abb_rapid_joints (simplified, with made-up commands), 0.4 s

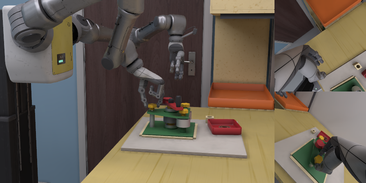R joints 112 35 -129 140 28 -64 141, 478 -12 111, 2 1 -100, 98 20 2, 15, tips 15 27 134, 16 69 135, 7 48 67, -12 46 60. L joints 44 71 -30 123 93 -99 148, 548 289 187, 0 -71 -71, 0 -71 71, 30, tips 15 -27 135, 26 -74 136, 7 -74 135, -11 -43 71. Torso joints 743. Base. Camera 675 -1395 411, -18 97 -18, 98 18 0
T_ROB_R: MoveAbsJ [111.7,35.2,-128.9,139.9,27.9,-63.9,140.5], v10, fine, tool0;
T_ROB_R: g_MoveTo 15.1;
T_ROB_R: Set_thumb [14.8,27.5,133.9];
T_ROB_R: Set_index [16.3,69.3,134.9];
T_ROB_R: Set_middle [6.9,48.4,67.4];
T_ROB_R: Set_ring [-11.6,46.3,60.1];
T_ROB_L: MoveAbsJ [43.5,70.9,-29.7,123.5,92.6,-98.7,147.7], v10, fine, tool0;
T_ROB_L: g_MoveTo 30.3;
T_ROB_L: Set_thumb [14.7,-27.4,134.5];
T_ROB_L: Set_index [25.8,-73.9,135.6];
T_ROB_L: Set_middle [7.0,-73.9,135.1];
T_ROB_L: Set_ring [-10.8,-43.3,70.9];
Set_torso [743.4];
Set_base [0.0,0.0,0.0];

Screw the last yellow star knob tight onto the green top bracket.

T_ROB_R: MoveAbsJ [111.6,35.3,-129.0,139.8,27.2,-63.5,139.7], v10, fine, tool0;
T_ROB_R: g_MoveTo 13.2;
T_ROB_R: Set_thumb [14.8,26.8,133.9];
T_ROB_R: Set_index [15.9,69.7,135.2];
T_ROB_R: Set_middle [6.8,48.5,67.5];
T_ROB_L: Set_thumb [14.7,-27.7,134.6];
T_ROB_L: Set_index [25.7,-73.9,135.6];
T_ROB_L: Set_middle [7.0,-73.8,135.5];
T_ROB_L: Set_ring [-10.8,-43.9,70.3];
Set_base [-0.1,-0.1,0.0];
